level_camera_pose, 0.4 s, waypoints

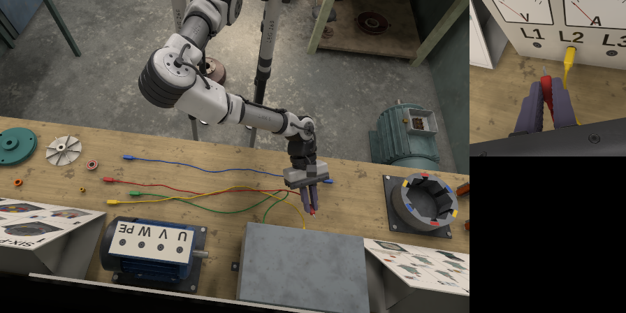R 244 767 247, 23 64 -73, -96 1 -29, 12. Camera 854, 4 89 46, 100 -4 0
R561692312523564427404501471012

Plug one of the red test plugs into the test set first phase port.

R571696309501571430400501500000
